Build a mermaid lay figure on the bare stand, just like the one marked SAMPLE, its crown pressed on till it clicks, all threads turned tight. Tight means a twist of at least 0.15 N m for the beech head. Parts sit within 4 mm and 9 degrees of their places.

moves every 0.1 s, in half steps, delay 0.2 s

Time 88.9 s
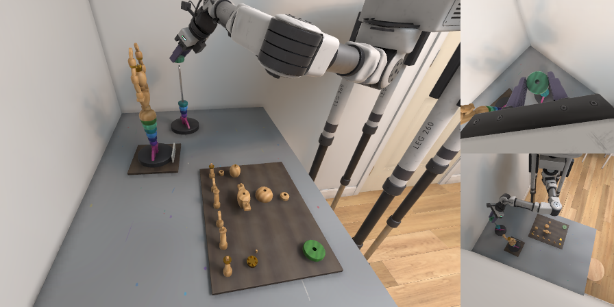C537 R452552457437570532545500589042e525520357

R500544500e497514500
R500566500499500499504
R503584500
R503596500
R503596500
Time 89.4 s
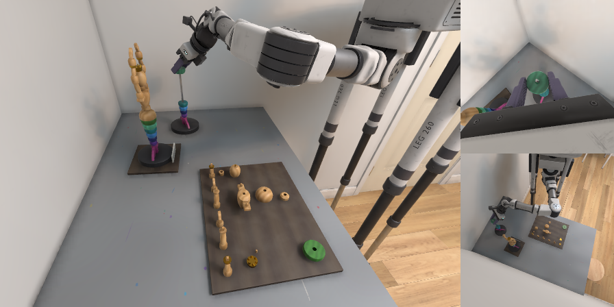C537 R452565457437570532545500589042e524526356

R501582499
R500564500
R501546501
R500532500
R500516500
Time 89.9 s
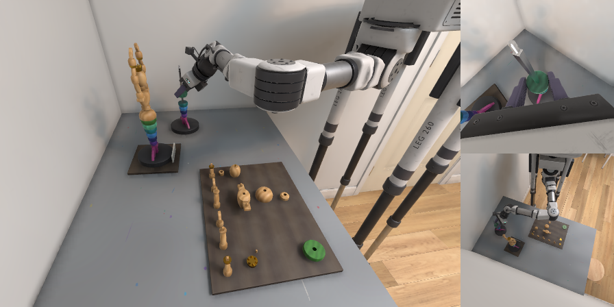C537 R452586457436571531545500589043e524538356

hold
R500500500
hold
R500500500500500500518
hold
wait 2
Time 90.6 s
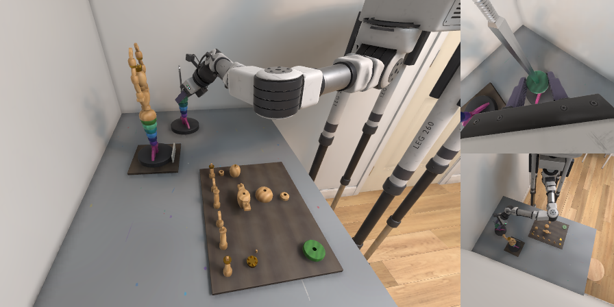C537 R452589457437571531545500589042e524540356

hold
hold
R503496500
R514482492e507484487
R527468485
R533464479500502500500
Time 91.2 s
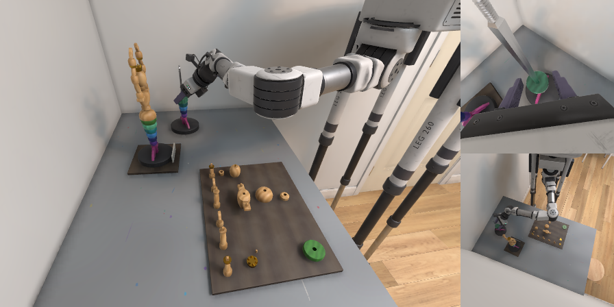C537 R453589457437571531545500589060e524539356

R533468474500504500500
R532482453500510500500
R534494431500514500500e562484432
R536502410500518500500e585488415
R540506400500520500500e599486416
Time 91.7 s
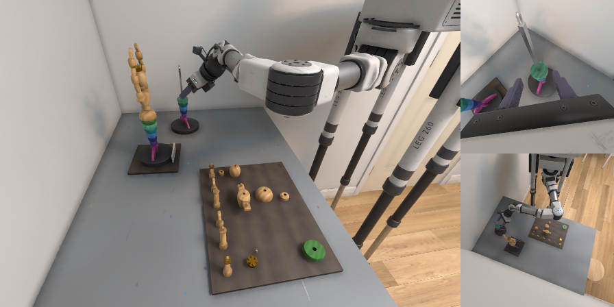C537 R462582448438571534549501587060e534534343

R543510398500520500500e608482422
R546512398500520500500
R547512399500522500500
R550514399500522500500
R553516399500520500500
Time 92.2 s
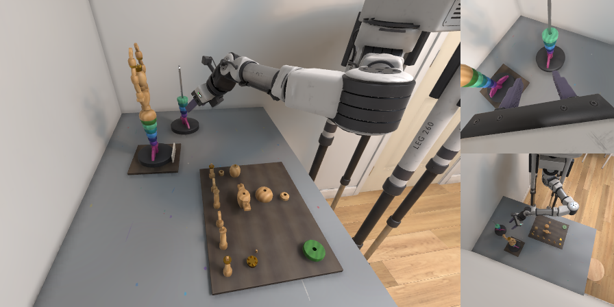C537 R473584422445571545564501577060e562529324

R556516402500518500500
R560518404499518499500
R563520407499518499500
R564522408499516499500
R567522408499514499500
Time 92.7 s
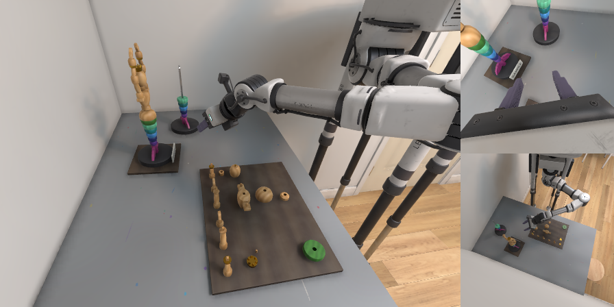C537 R488588396454571553576501565060e593534316

R568522409499514499500
R570524411501512499500
R571524410500510497500
R573524411499510499500
R571524412499508499500
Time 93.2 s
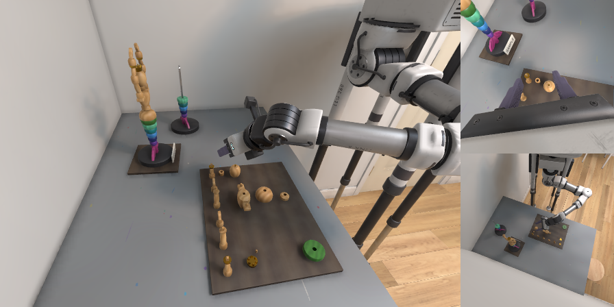C537 R507593373460570559583500556060e619546318

R571526412499508499500
R571526410
R571526410500506497500
R571524410500506497500
R568524409
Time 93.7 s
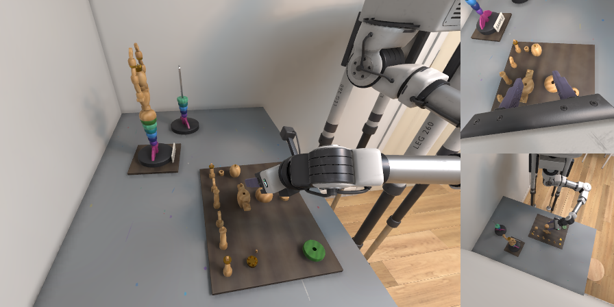C537 R525599349463570561586501551060e637552325

R568524409499504499500
R568526409
R568526409499504499500
R567524411500504497500
R557520423
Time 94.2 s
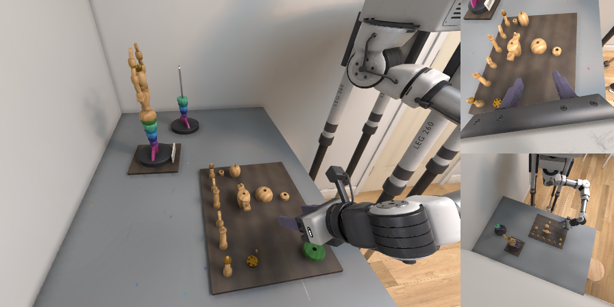C537 R544605326465570562588501548060e644554329

R542516440499502499500
R526510464
R513504482
R504502493
hold
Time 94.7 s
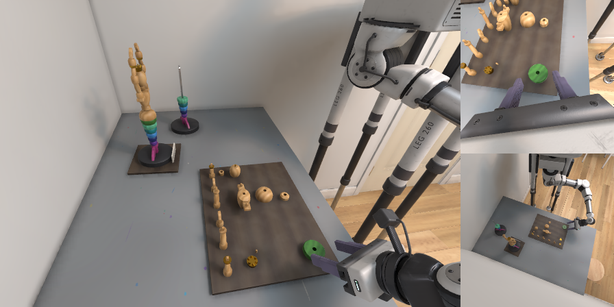C537 R556609310467570563589501546060e644554329

hold
hold
hold
R491512511
R484522524
R481530529
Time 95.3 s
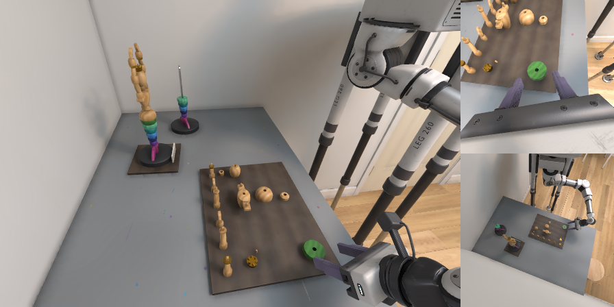C537 R556609310467571563589500546060e643554329

R481532529
R485528525
R490522521
R494512511
R498504504
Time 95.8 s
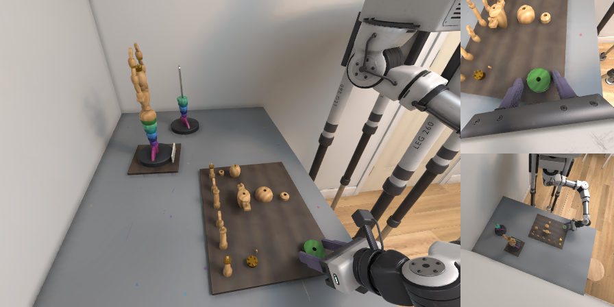C537 R551617317467571563589500546060e643559330

hold
hold
R500500500500500500480
hold
hold
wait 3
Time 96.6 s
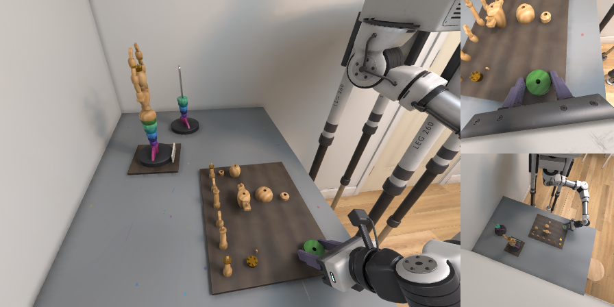C537 R551617318467571563589500546047e643559330

R500490500
R500472500500500500504
R493462510
R481464526
R465468550
R449466571
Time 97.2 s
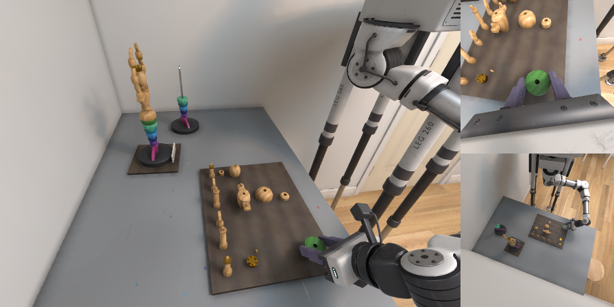C537 R550612319467571562589500546047e644557330

R440464582
R439464586e476482484
R437466588e472484482
R436466589
R436466589
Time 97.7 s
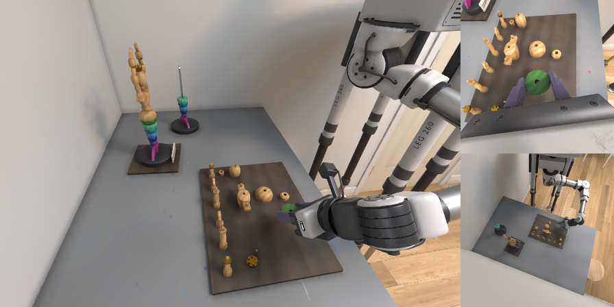C537 R536603339468571562589500546047e639553326

R437466588501500501500
R437466588
R437468588
R436468589
R436466589
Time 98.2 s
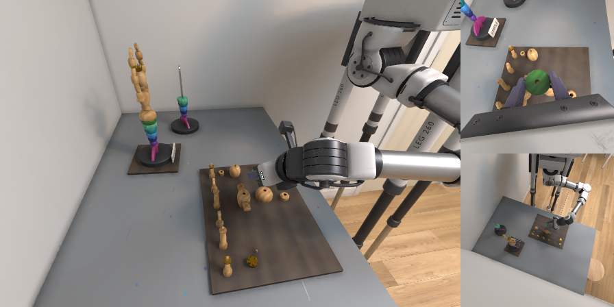C537 R519594362468571563589500546047e625549320

R436466586
R436466586
R436466586
R436464586
R437460585
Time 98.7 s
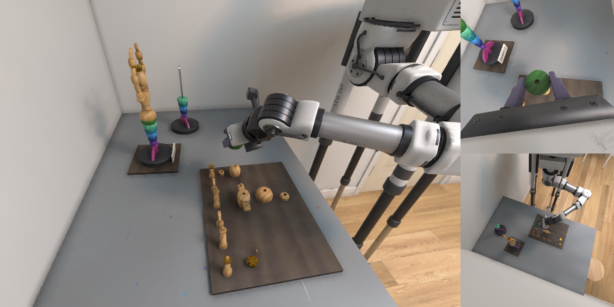C537 R502586385468571563589500546047e601542316

R439456584e399454511
R439450581e399450519
R440446579e405450525
R442444578e410450531
R443442579
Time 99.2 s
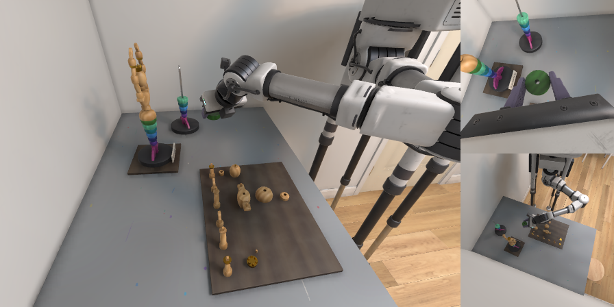C537 R485574408468571562589500546047e574530319

R443442579
R443444579
R443444579
R445444581
R448450575501500499500
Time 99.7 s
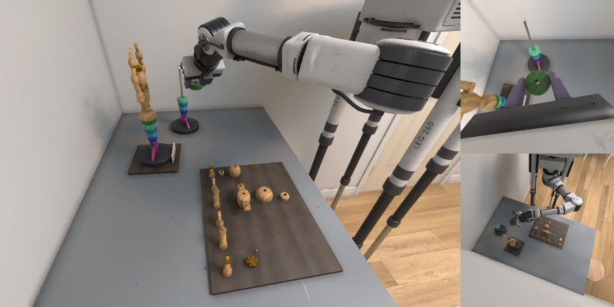C537 R470559429467571562589500546047e551518332

R455458566
R466470549
R478482529
R490490513
hold
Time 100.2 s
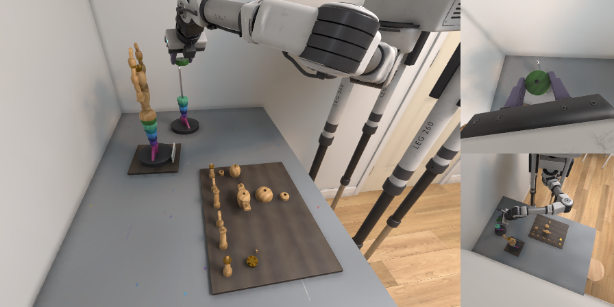C537 R458548446468571563589500546047e538513344

hold
hold
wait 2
R494502514
R488502531
R485502548499500501500
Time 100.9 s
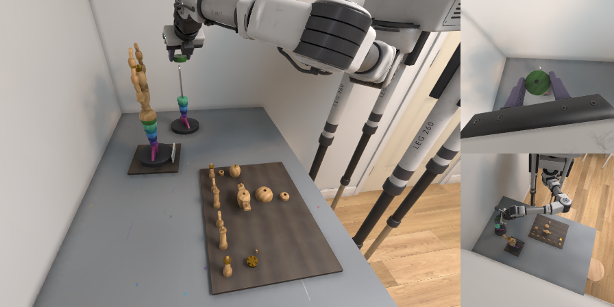C537 R457548446468571563589500546047e537512345

R485504551
R488508539
R491514525
R494522511
R498528504
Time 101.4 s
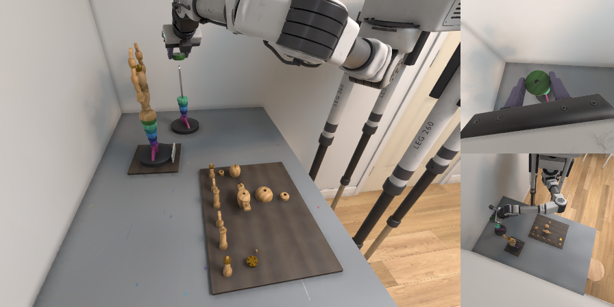C537 R453549457467571562589501546047e531511353

R501532501
R501536499
R501546499
R500558500
R500580500
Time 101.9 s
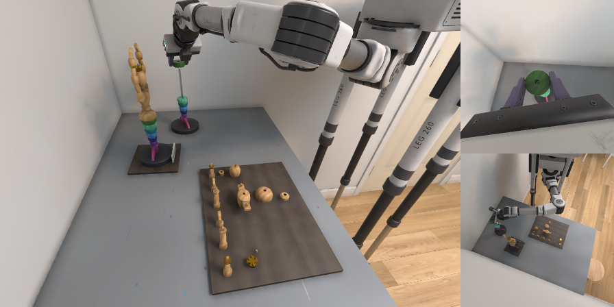C537 R453557458467571563589501546047e530515353

R500596500
R500592500
R500578500
R500556500
R500536500
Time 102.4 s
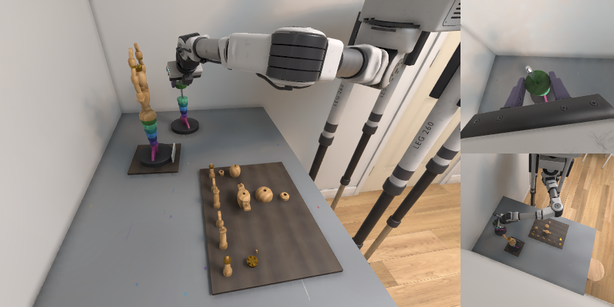C537 R453579458467571563589501546047e527524353

R501518499
hold
hold
hold
R500498500500500500515
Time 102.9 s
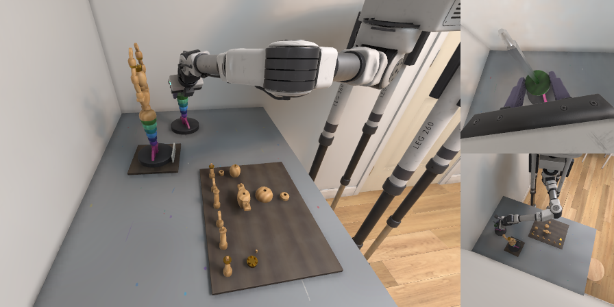C537 R453586458467571562589501546047e527527353

hold
hold
hold
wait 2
R503492494
R509478480
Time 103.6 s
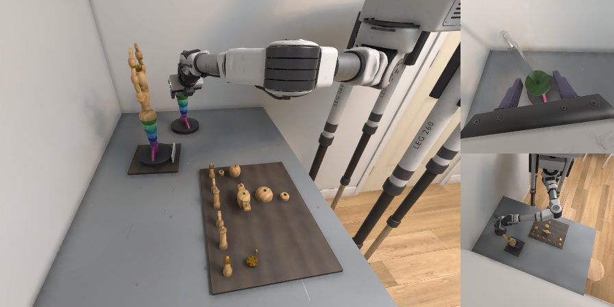C537 R453585458467571562589501546062e527527353

R515466469
R518466464500498500500
R524474458500496500500
R531486445500494500500
R540496429501494499500
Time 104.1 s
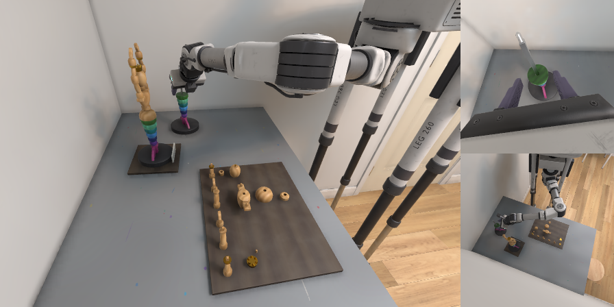C537 R457578450466571562588501548062e533522346

R547498413501494499500e576492435
R550498405500494500500
R552496403500494500500
R552494403500494500500
R552492403500494500500
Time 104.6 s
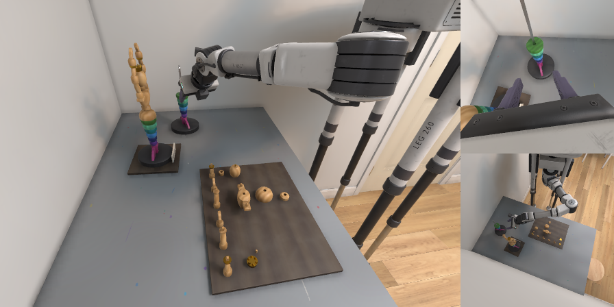C537 R469577428462570560585500553062e553520330

R552492403500494500500
R553494405500492500500
R554498406499492499500
R559504408499494499500
R563516412500496500500
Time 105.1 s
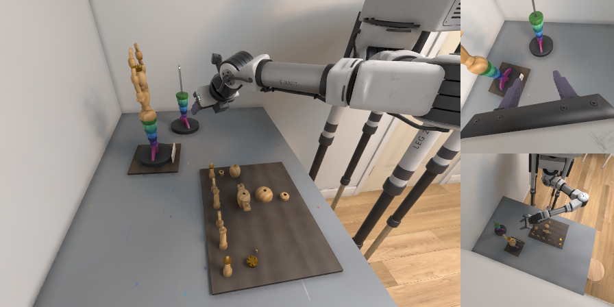C537 R484576403458571557581501559062e581524318

R567528419500496500500
R568536424500496500500
R568542426500496500500
R568548429
R569554434500498497500
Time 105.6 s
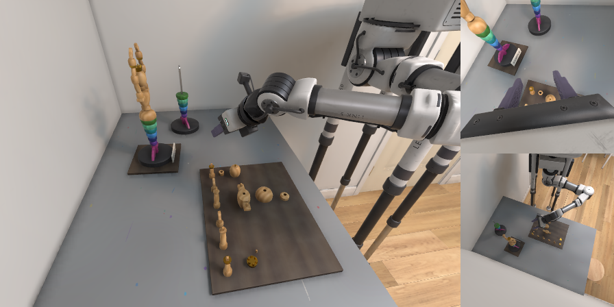C537 R502583381455570555579501562062e611534316

R569556436
R569558436499498499500
R569558436
R568560438
R561556445
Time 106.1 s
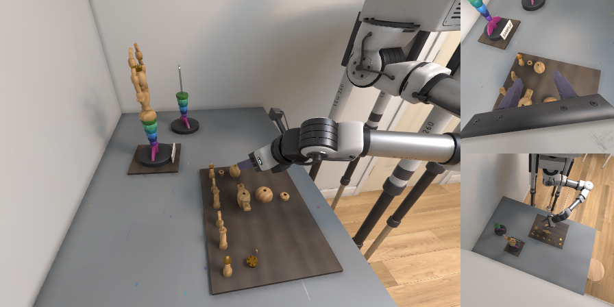C537 R520598364455570555577501563062e635545323

R552548453
R539536468
R523522481
R510510490
R504504496500498500500
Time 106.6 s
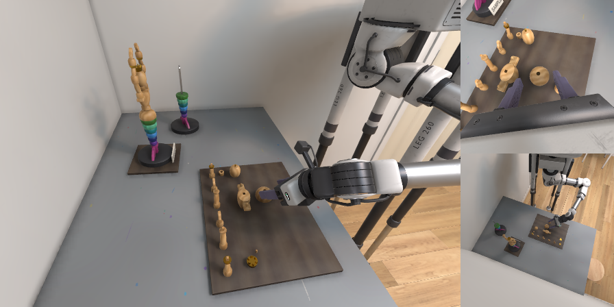C537 R532609354455570555578501563062e646551330

hold
hold
hold
hold
R491510508
R483522517500500497500
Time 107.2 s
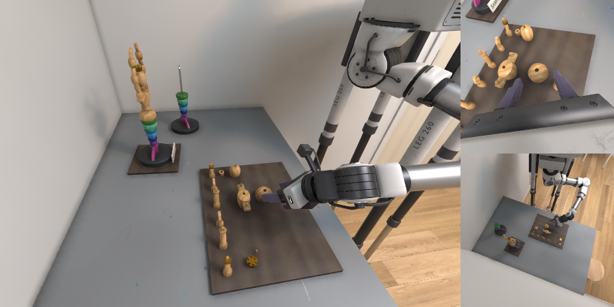C537 R533609354454570554577501564062e647551331

R478532524
R478532524
R484526521
R487518515
R493512510
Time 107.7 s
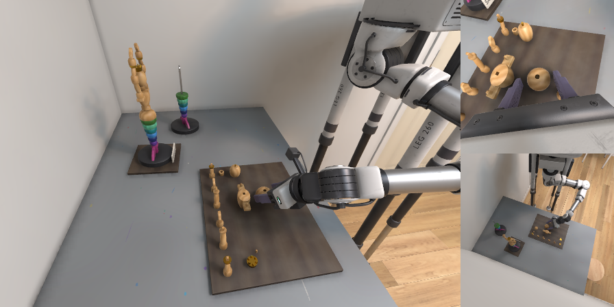C537 R528616359455571555577500564062e641554328

hold
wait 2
R500500500500502500479
hold
R500500500500500500500
hold
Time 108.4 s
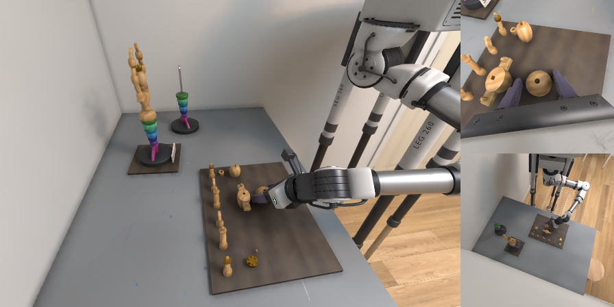C537 R527618360456571555578500563062e640555327

hold
hold
R500488500
R500466500
R499440501
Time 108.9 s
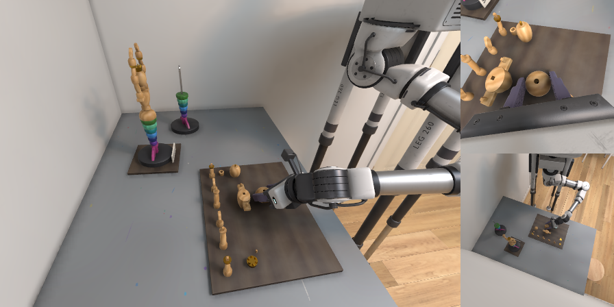C537 R527617360456571555577499563049e640555327

R494416506500502500500
R487404515500504500500
R475402529500506500500
R461416546501506501500
R448434564501506501500
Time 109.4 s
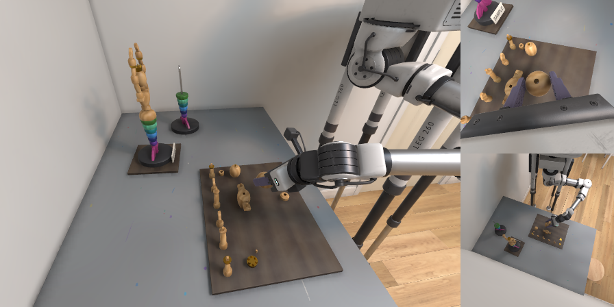C537 R525598362457571555578500562049e638543325

R436456575501506501500
R430476581500506500500
R429490582501506501500
R430498583501506501500
R430496583
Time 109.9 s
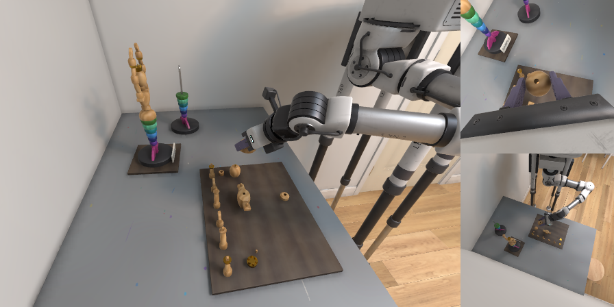C537 R510585380460571557582499557049e615536317

R430488583500504500500
R435474582500506500500
R440458579500506500500
R446442574501504501500
R450434573501504501500e419448525
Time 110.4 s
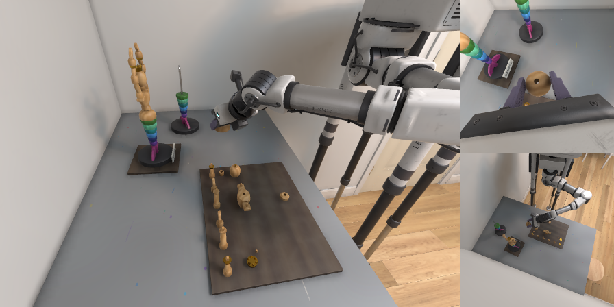C537 R492581402463571560585499553049e584528317

R452432571500504500500e423446530
R453432573500504500500e423454535
R453436575500504500500e423466538
R453440578501504501500e424464545
R450446581501504501500e423466552
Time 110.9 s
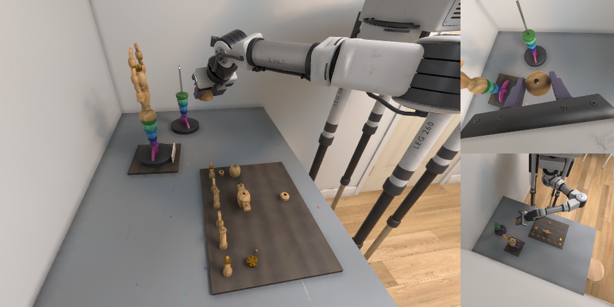C537 R478564421466571561587499550049e562516326

R449452582e422472558
R449458580500502500500e427478559
R455466571500502500500e435484557
R465476556500502500500e452488546
R478486535e473492529
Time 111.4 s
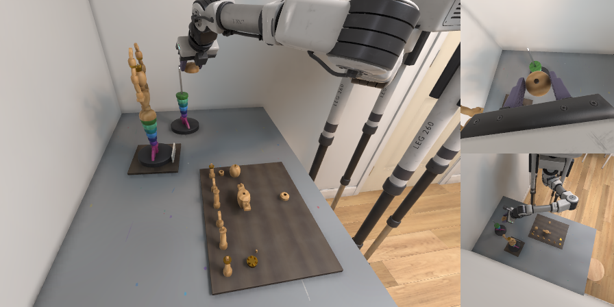C537 R465551442467571562588499547049e543509341

R488494517e488494514
hold
hold
hold
hold
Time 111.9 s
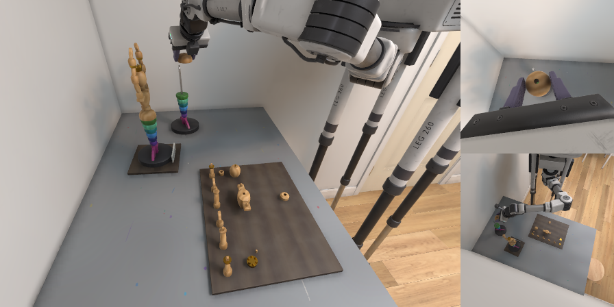C537 R461548449468571563589499547049e539508345

hold
R491500511499502501500
R481500524500502503500
R471500536
R468500539
R475504532
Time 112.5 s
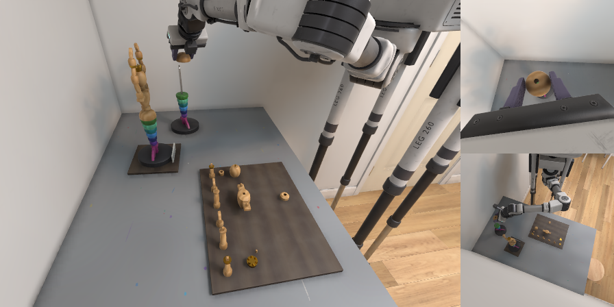C537 R458548452468571563589500546049e537508347

R484510521
R493520510
R497526503
R500530500
R500532500
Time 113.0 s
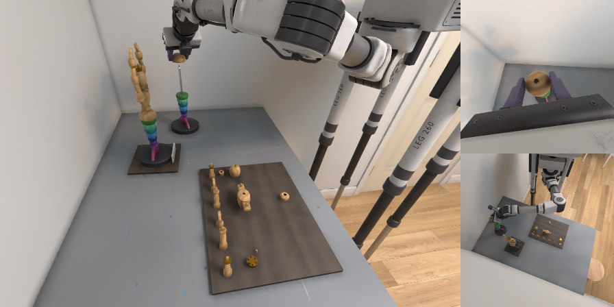C537 R453552458467571563589501546049e531510354

R500540500
R500550500
R500570500
R500584500
R500580500
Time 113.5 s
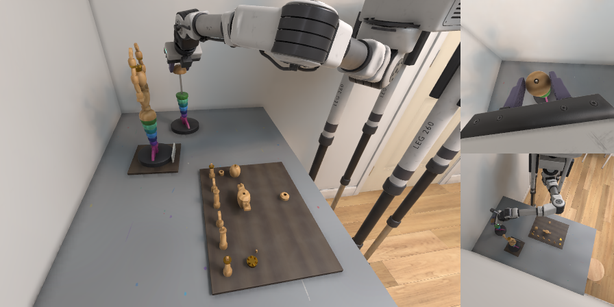C537 R453564458467571563589501546049e529515353

R501566499
R501548499
R500532500
R501516501
hold
